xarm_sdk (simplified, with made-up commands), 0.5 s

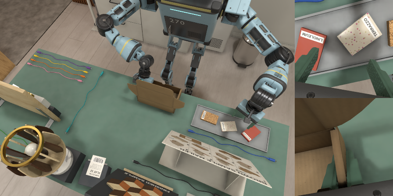R 564 -116 887, 60 0 -80, 1 -100 0, 9. L 549 449 946, 12 -3 -99, -45 -89 -3, 82. Base. Camera 1051 191 1913, -41 -22 -88, -38 92 -6
right.set_servo_cartesian([564.1, -116.4, 886.6, 179.9, -37.1, 0.4])
right.set_gripper_position(72)
left.set_servo_cartesian([548.6, 448.9, 946.1, -178.5, -6.8, -27.1])
left.set_gripper_position(634)
base.move(0.0, 0.0, 0.0)

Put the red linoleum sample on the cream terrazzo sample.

right.set_servo_cartesian([563.8, -116.7, 884.8, 179.7, -37.8, 0.5])
right.set_gripper_position(62)
left.set_servo_cartesian([551.2, 524.8, 944.0, -179.8, -0.1, -32.5])
left.set_gripper_position(681)
